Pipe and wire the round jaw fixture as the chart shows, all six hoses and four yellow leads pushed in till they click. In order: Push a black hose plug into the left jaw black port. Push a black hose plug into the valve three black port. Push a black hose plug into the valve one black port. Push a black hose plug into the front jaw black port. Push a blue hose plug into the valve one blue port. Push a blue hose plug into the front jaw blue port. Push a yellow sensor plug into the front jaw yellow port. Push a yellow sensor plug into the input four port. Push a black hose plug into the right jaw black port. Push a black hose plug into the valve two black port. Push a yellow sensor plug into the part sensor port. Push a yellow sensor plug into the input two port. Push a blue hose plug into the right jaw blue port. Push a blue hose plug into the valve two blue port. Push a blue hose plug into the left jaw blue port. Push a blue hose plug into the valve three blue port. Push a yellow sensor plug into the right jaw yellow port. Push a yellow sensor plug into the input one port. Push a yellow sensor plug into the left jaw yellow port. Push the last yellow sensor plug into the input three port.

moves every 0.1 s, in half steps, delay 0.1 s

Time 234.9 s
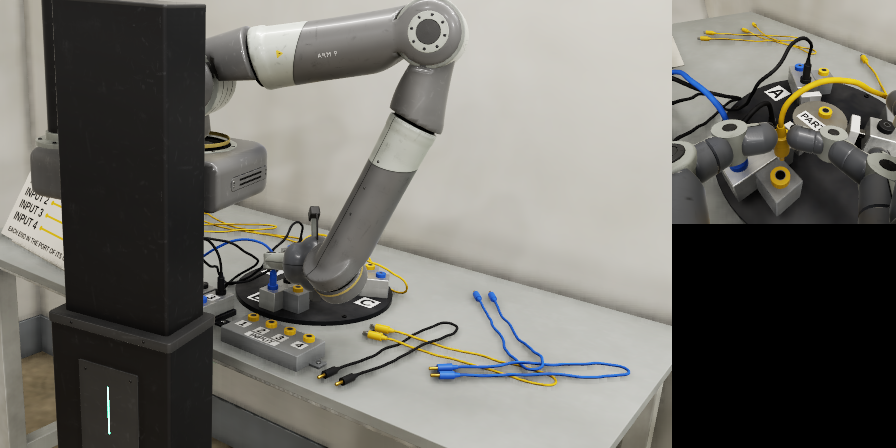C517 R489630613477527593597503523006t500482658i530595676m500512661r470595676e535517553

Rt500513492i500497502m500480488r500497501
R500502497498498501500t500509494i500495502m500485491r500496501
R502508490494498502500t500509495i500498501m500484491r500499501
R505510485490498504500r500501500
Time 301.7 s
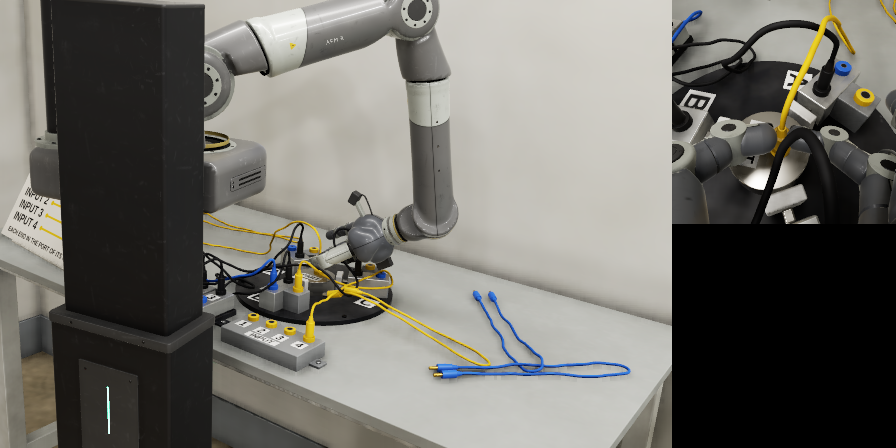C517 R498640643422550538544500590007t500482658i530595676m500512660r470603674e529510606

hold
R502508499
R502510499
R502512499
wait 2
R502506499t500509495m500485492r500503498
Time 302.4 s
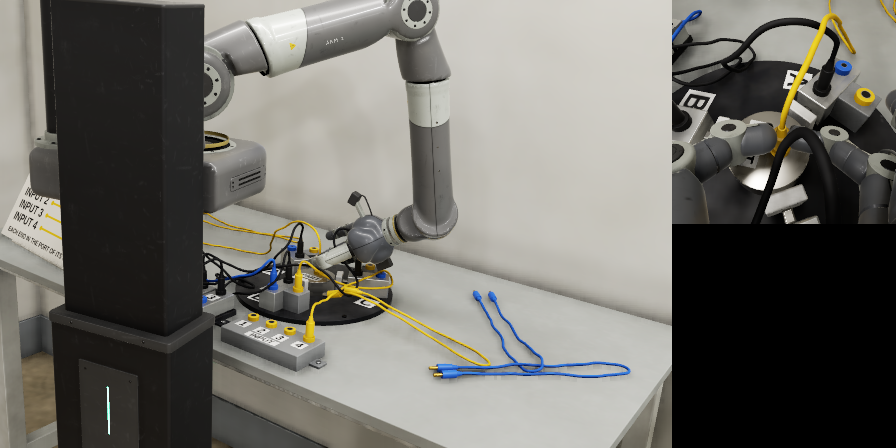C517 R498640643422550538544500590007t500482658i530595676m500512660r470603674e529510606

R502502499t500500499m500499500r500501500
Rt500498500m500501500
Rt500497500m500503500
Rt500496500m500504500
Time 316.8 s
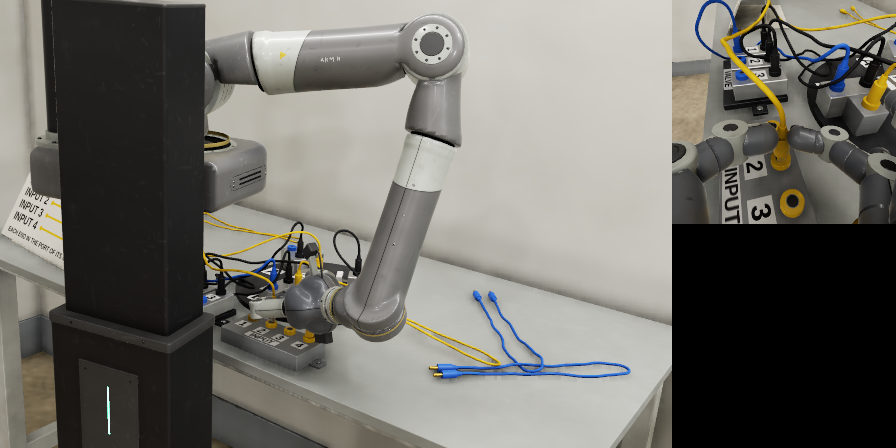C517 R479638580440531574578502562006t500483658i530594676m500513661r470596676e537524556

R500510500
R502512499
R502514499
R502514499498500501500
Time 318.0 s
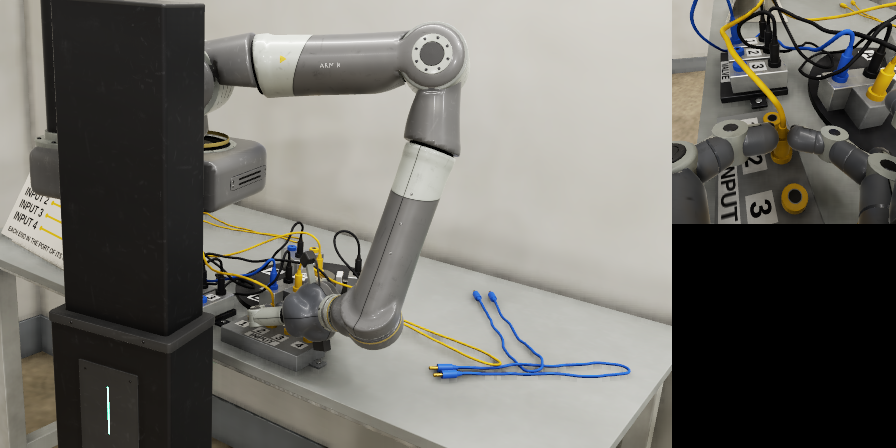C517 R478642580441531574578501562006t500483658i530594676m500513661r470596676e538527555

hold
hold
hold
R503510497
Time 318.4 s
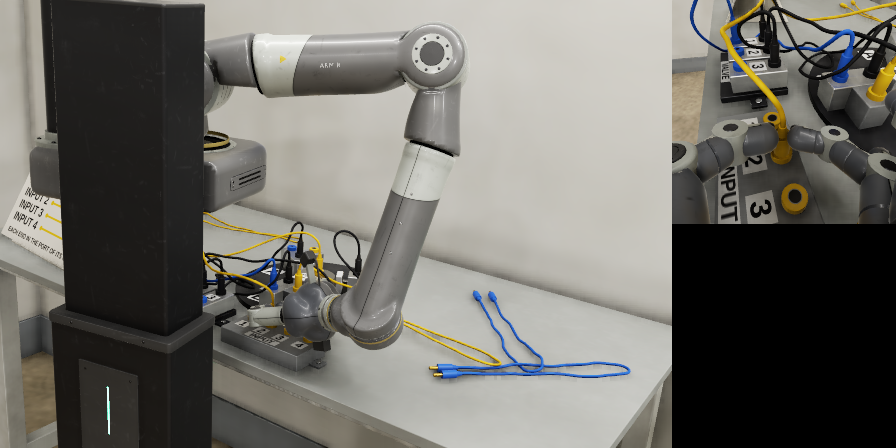C517 R478642580441531574578501562006t500483658i530594676m500513661r470596676e538527555

R503512497
hold
hold
R503506497t500516490i500503499m500474482r500502499
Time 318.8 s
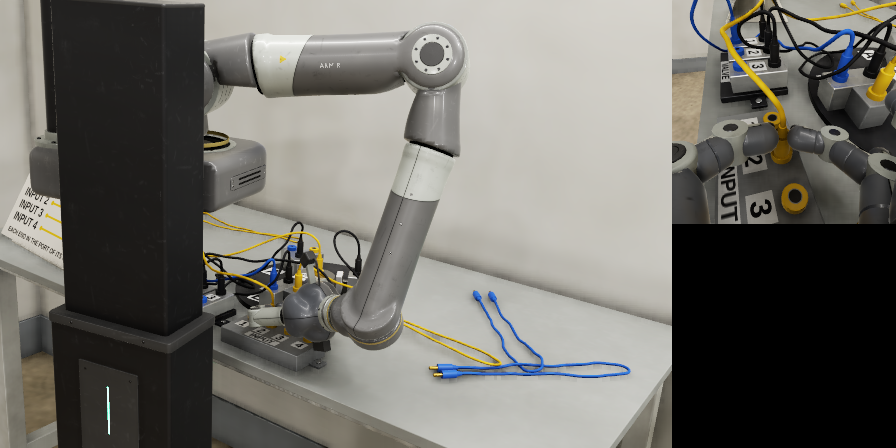C517 R478642580441531574579502562006t500483658i530594676m500513661r470596676e538527555

R503502497t500507495i500513493m500487491r500513493
Rt500497499i500525485m500503498r500521487
R502502499501500504500t500493500i500521487m500509499r500522486
Rt500492500i500515490m500510499r500519486
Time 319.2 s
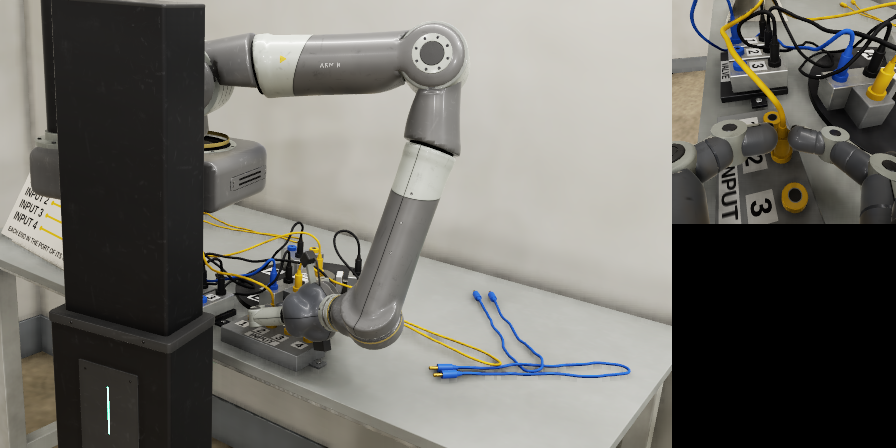C517 R479642580441531574579502562011t500481657i530615665m500515659r470613666e538527555

Ri500510493m500508501r500517486
Rt500498500m500503500r500513488
Rr500509491
Rm500499500
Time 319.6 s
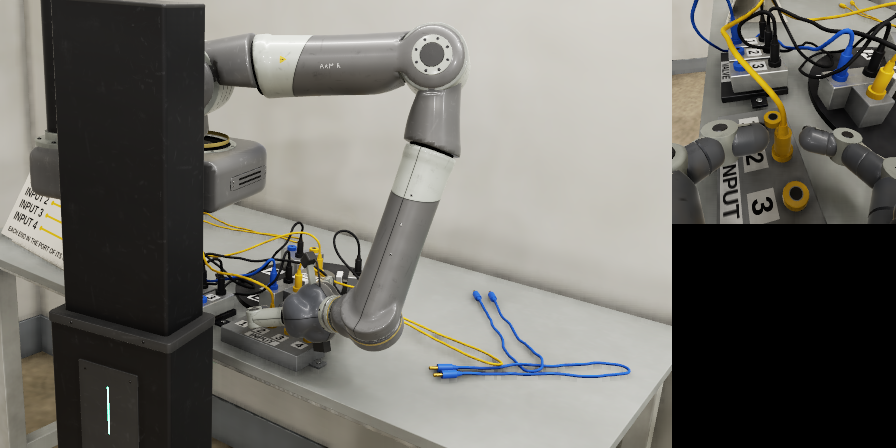C517 R479642579441531575579502562023t500476657i530624658m500522660r470629653e538527554

Ri500501499
Rr500501499
Rr500499500
Rr500498501
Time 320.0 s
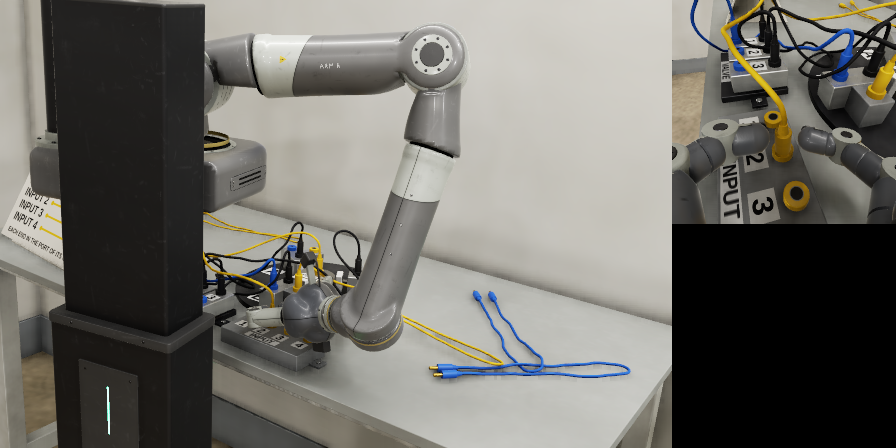C517 R479642579441531575579502561022t500476658i530623658m500522660r470629653e538527554

Ri500502498r500499501
Rr500500501
hold
R501502502r500499501
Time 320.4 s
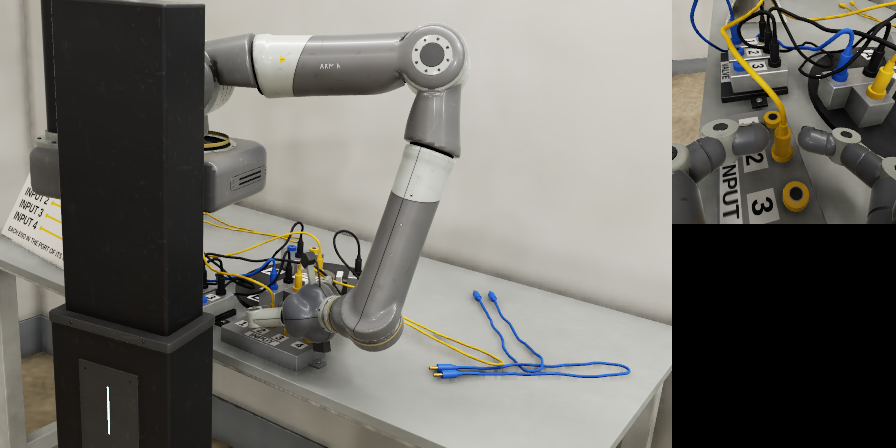C517 R479642580441531574579502562022t500476658i530623659m500521660r470627655e538527554

Rr500498501
hold
Rr500502497
Rr500506494
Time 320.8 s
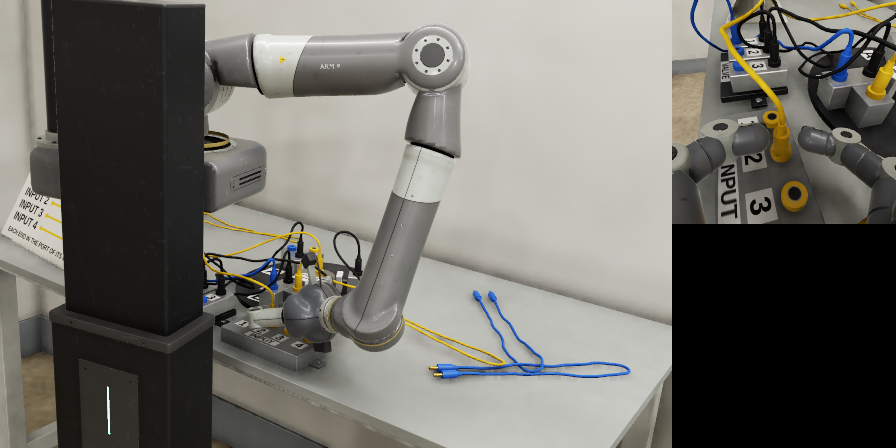C517 R479642580441531574578502562022t500476658i530623659m500521660r470621660e538527555

hold
Rr500507493
Rr500507493
R502492499r500507492
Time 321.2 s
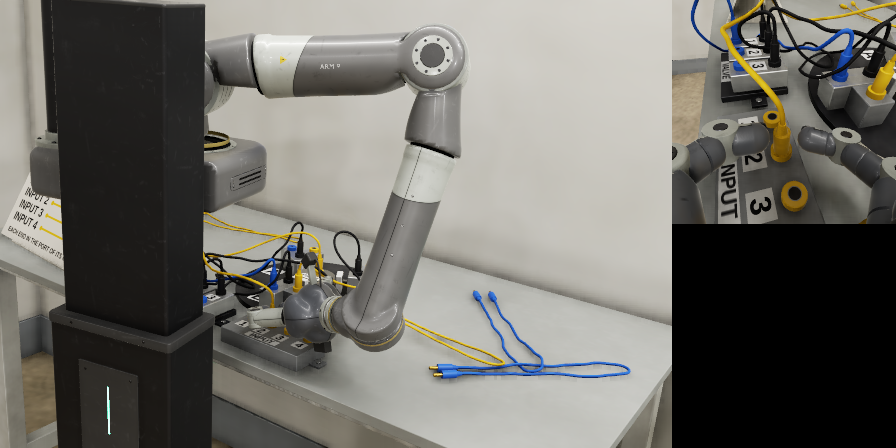C517 R479642580441531574578502562022t500476658i530623659m500521660r470624658e538527555

R508466491e497472508
R517438483498500501500r500505493
R523416480496504498500r500505493
R530406477492512491500r500503496e468390506
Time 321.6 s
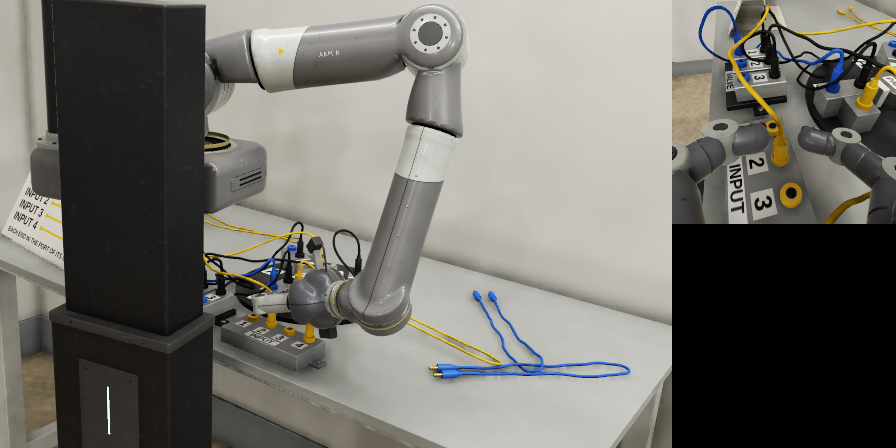C517 R482630577442533574579502561022t500476658i530623659m500521660r470625656e535514556

R549410468483522483500r500502498e455380513
R565422462476532479500e442374513
R575436458470536475500r500502498e437386516
R578450459467538478500r500502498
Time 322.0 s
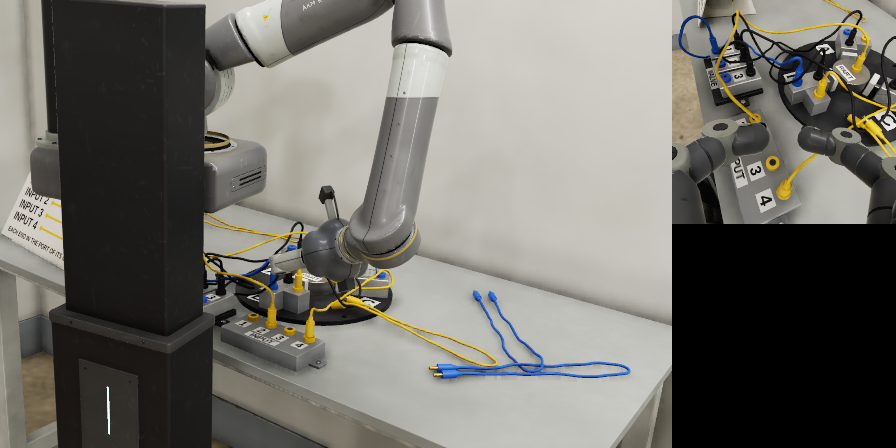C517 R496613568465555576591498542022t500476658i530623659m500521660r470624658e523487559

R582462463466540482500
R586474468466540485500
R592484475465542488500
R599496485465544491500e468468576
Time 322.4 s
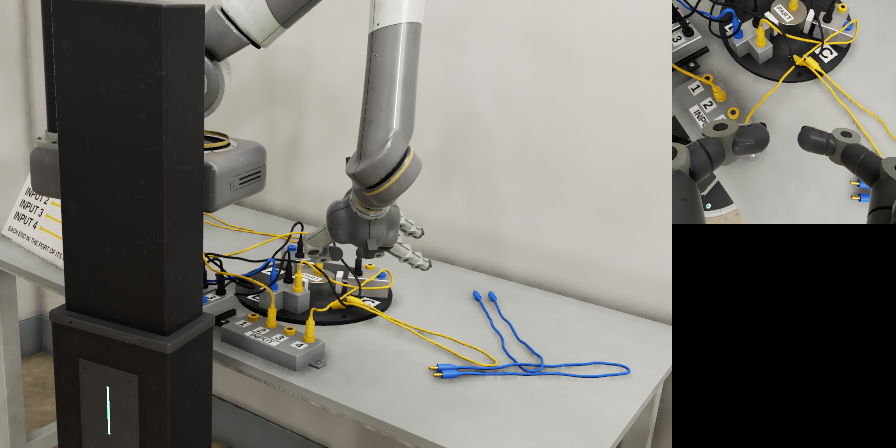C517 R516608561495576565599495514022t500476658i530623659m500521660r470623658e512472569

R605508496465546496500e482488592
R612518506466546501500
R617528515469546504500
R618536519471548507500
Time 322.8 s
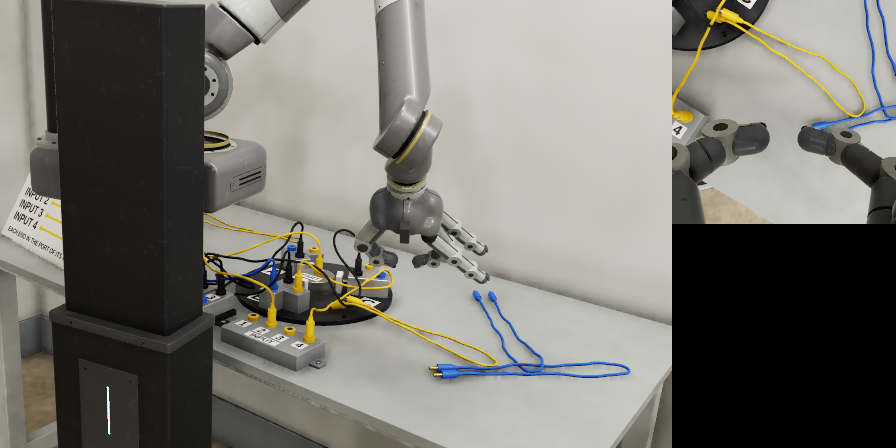C517 R540612560513590543598495480022t500476658i530623659m500521660r470623658e511473590

R619538521473548508500
R620538522474548510500e513574619
R613534520475548511500e512586609
R606530519477546510500e511590594
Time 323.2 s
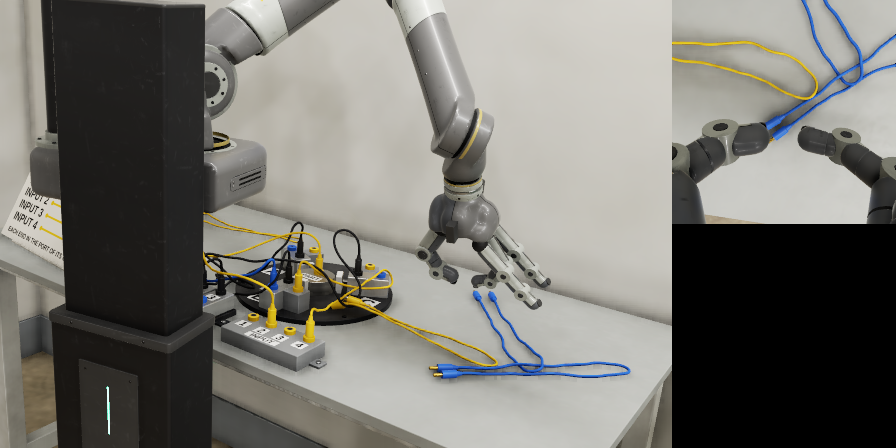C517 R566620564515597520585498447022t500476658i530623659m500521660r470623658e514489613

R602526517478546511500e512596577
R600524517481546514500e517604559
R598524515482544516500
R594526513485542516500
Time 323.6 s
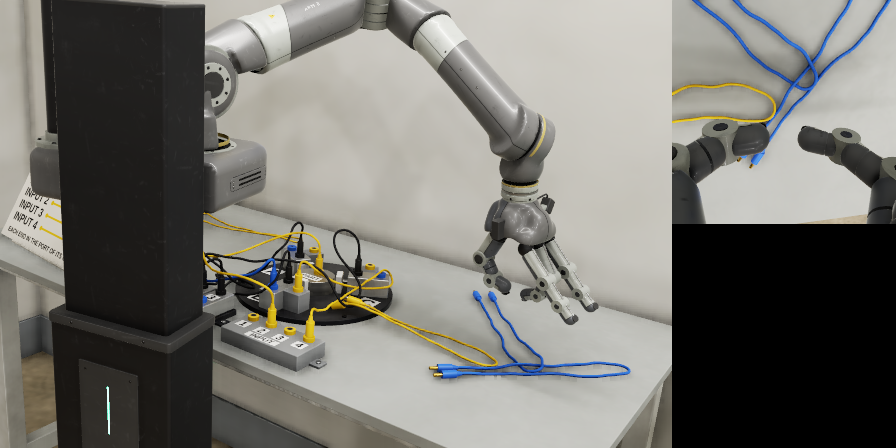C517 R588625566506600501561497421022t500476658i530623659m500521660r470623658e519511625

R586528510486540515500
R576530508488536513500
R569534509492532512500
R556542507494528511500
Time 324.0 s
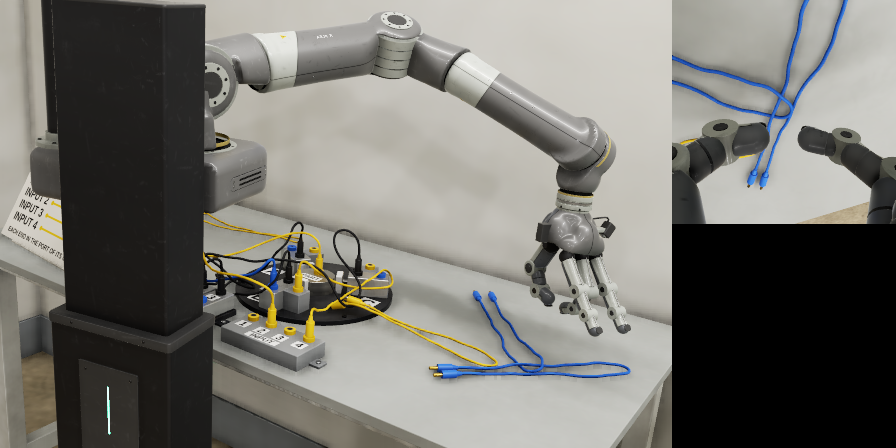C517 R605631568493599492537495407022t500476658i530623659m500521660r470623658e528531619

R540552503497520508500
R523546502500512503500
R508522501
hold
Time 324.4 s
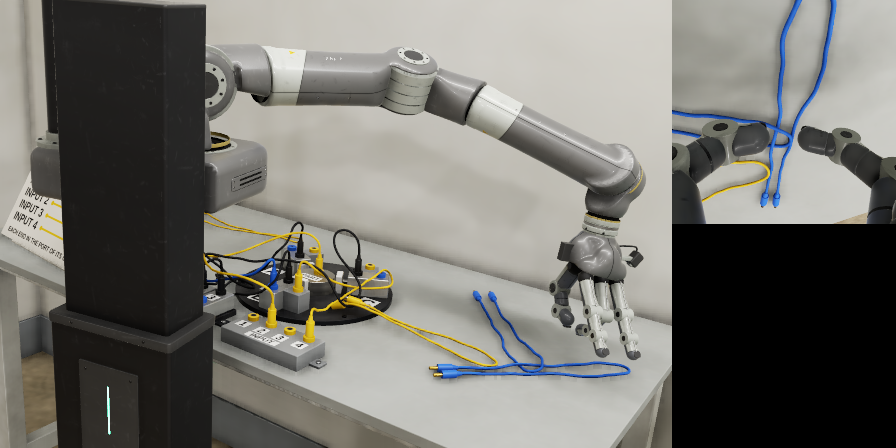C517 R611640569487599491527495404022t500476658i530623659m500521660r470623658e533541611

hold
hold
R508526501500502500500
R518552503500504500500e510550472
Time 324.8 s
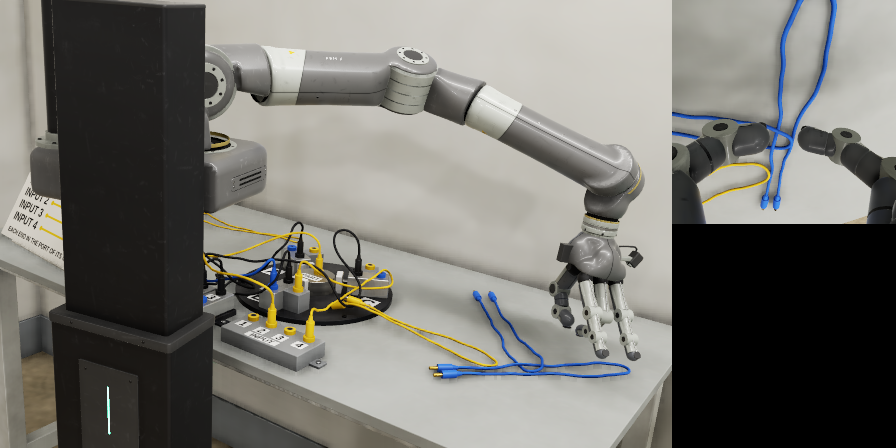C517 R612641569488599492527495404022t500476658i530623659m500521660r470623658e533543610

R520566501500504500500
R517564501500504500500
R510550502
R503534500
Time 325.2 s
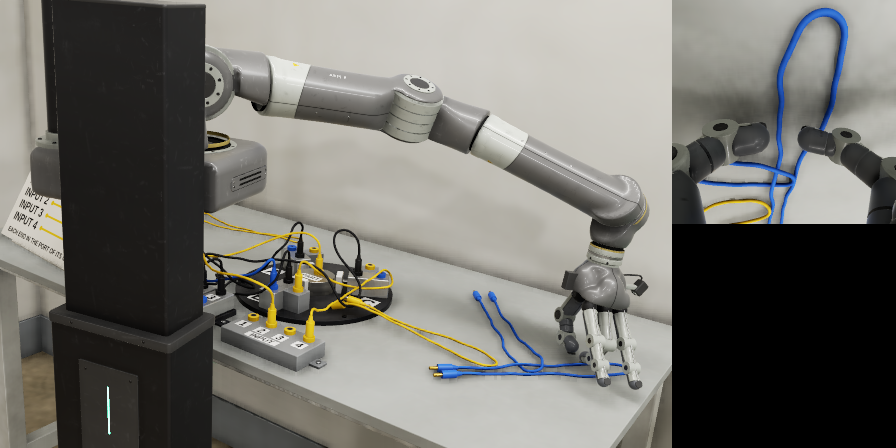C517 R615655569487599492524495403022t500476658i530623659m500521660r470623658e535554602

R500516500
R500504500
hold
Rt500503501i500502498m500496501r500501499
Rt500504501
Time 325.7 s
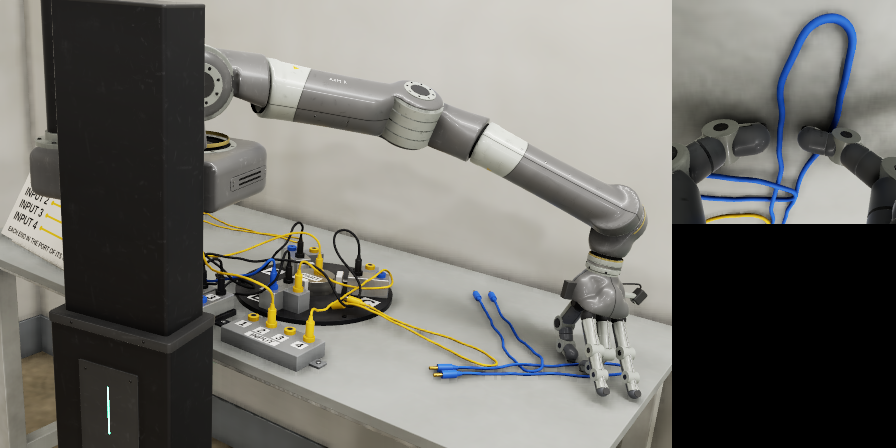C517 R615657569487599492524495403022t500476657i530623659m500521660r470623658e535555602

Rt500504501m500495500
Rt500504501m500494500r500502498
Rm500495500
Rt500503500m500495500
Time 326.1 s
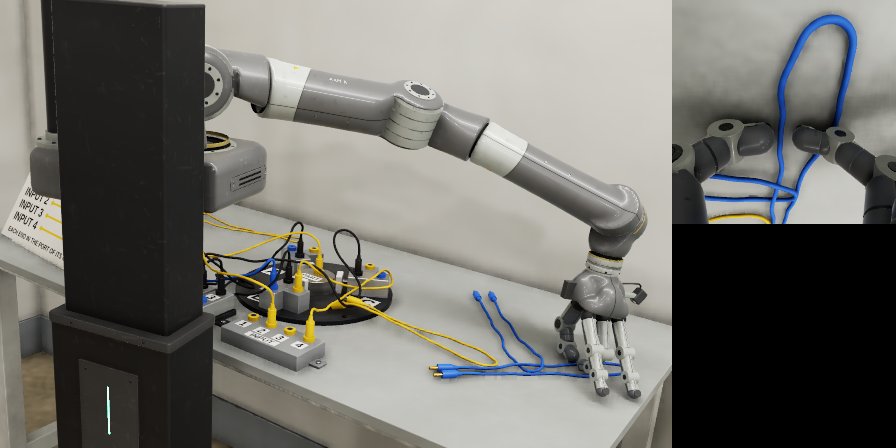C517 R615657570488599492524495403011t500481658i530622659m500515660r470622660e535555602

Rt500503500m500495500
Rt500504500m500495500
Rm500495500
Rt500504501
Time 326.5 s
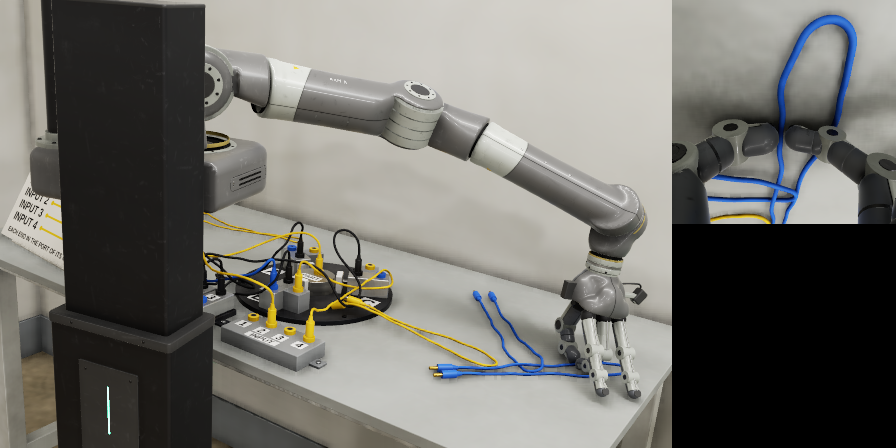C517 R615657570488599492524495403002t500484658i530622659m500509660r470621660e535555602

Rt500504501
Rt500504500m500495500
Rt500504500
Rt500503498i500502498m500494496
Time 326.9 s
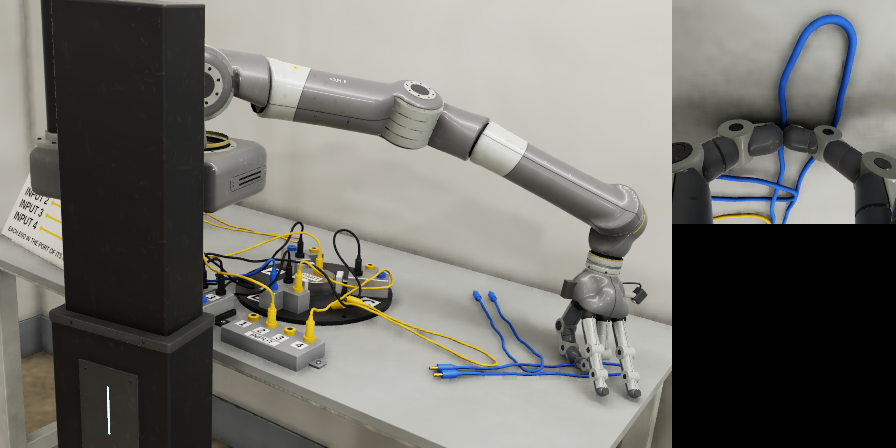C517 R615656570488599492524495403000t500487659i530622659m500507662r470621660e535555602

Rt500510494i500499501m500484489r500499500
Rt500516489i500496504m500475481r500496503
Rt500518488i500492506m500472479r500493505
Ri500491507r500494504
Ri500492506r500496502
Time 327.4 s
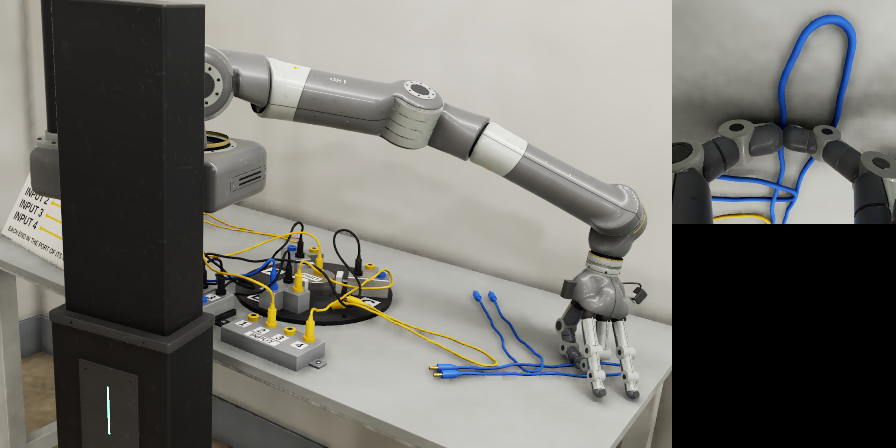C517 R615656570488599492524495403000t500488658i530616664m500507661r470612668e535555602

Ri500492506r500499500
hold
R498500501r500503498
R498480501500500500500
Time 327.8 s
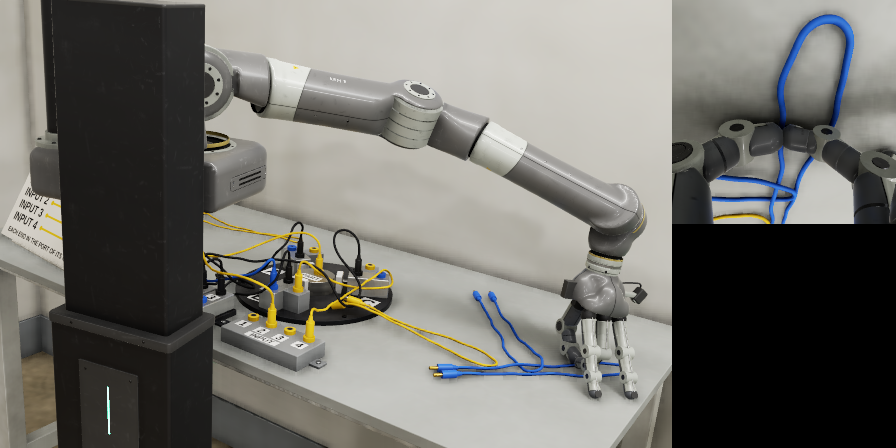C517 R615656569488599491524494403000t500488659i530614666m500507661r470604673e535554602

R498456501497500500500m500472478
R497436500498500494500t500518487
R493428498499498490500t500515490i500498501m500476483r500503498e485442550
R490420498504498483500t500512492i500497502m500481487r500501499
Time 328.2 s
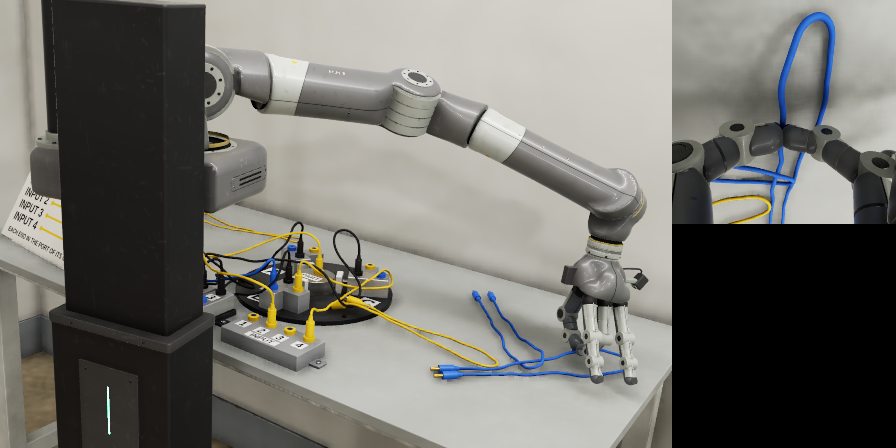C517 R615646569492599490524492403000t500488659i530608670m500507661r470604673e533545611

R489416496506498479500t500509494m500485490r500502499e471422558
R486414496507498478500i500498501r500504498e467420550
R486416496507498478500i500500499e466420540
R486418496507498478500t500511493i500502499m500482488r500504497e467424532
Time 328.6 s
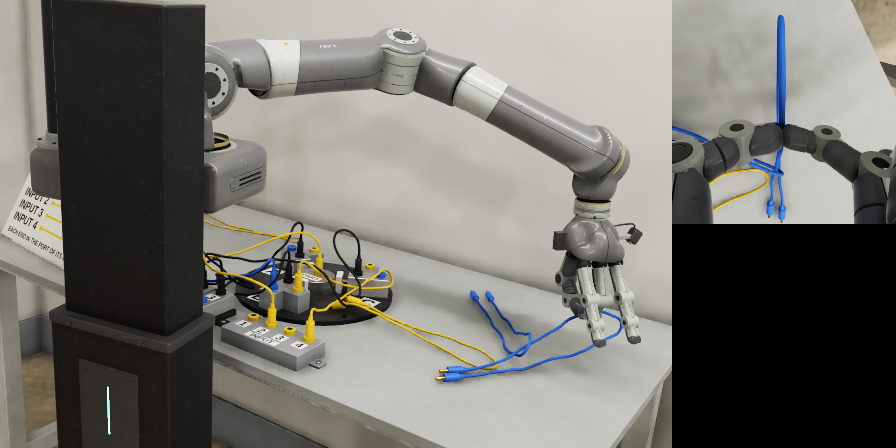C517 R613627569508600495524493403000t500488659i530605672m500507661r470604673e526526622

R486420496507500478500t500509494i500498501m500485490
R486422496506500479500i500495503r500499500
R488424495506498479500i500497501r500496502
R488424495506498479500t500510494i500498501m500483489r500495503
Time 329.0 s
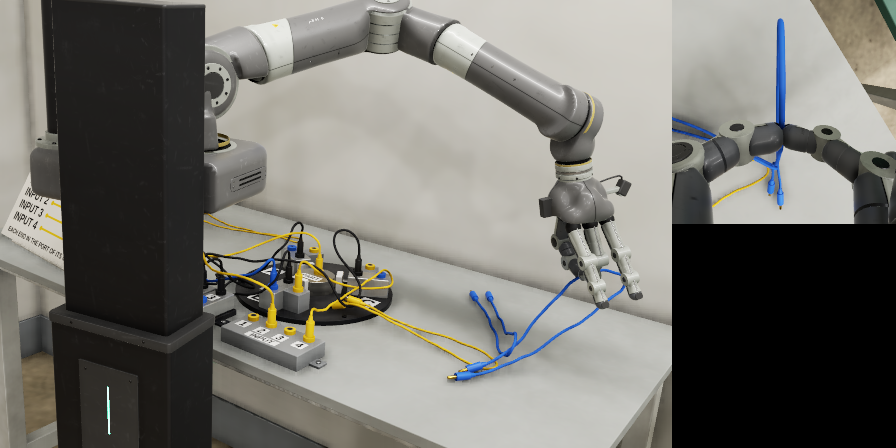C517 R610610568526597500524493403000t500488659i530603673m500507662r470606671e518510626

R486424493506500479500t500512492i500498501m500481487r500495503e465440509
R486426496507500481500t500511493i500496502m500482488r500495502e466444506
R486428496507498481500t500510494m500483489r500497501e465442499
R489434496505498482500m500485490r500498501
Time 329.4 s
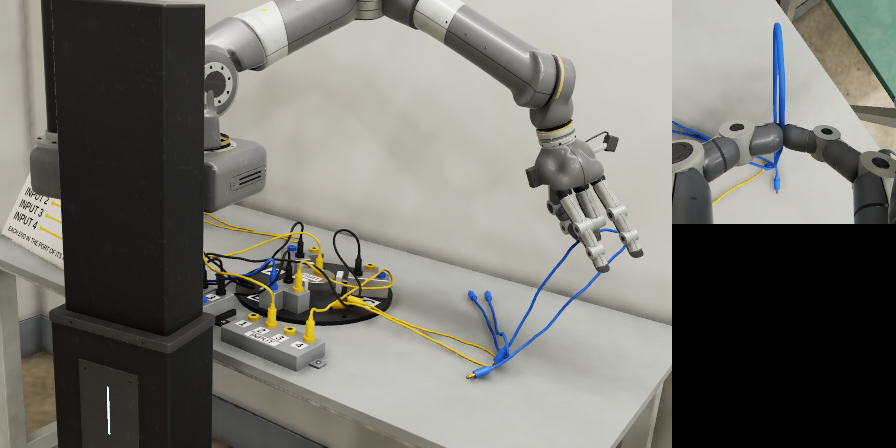C517 R608593567541591505524494403000t500488659i530600674m500507662r470599675e510496627

R489442496505500485500i500498501m500483489r500496501
R493468498503500492500i500497501m500484490
R500490500i500498501m500485490r500497501
Ri500498501
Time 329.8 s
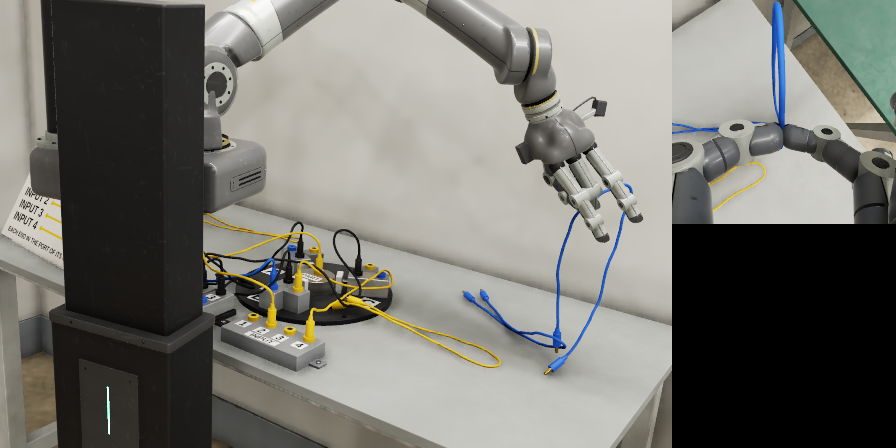C517 R606583566550586508524495403000t500488659i530597676m500507662r470595676e506490627

Ri500498500
Ri500499500
Ri500499500
hold
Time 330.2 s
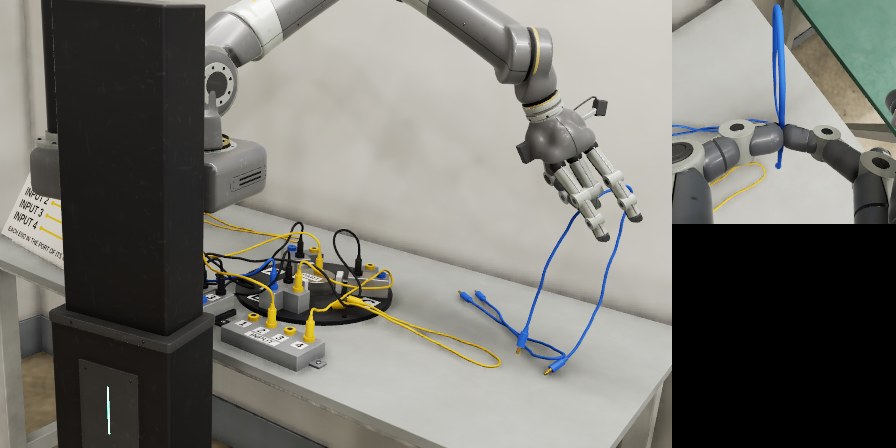C517 R606583567549587508524495403000t500488659i530595676m500507662r470595676e506490627

hold
hold
hold
hold
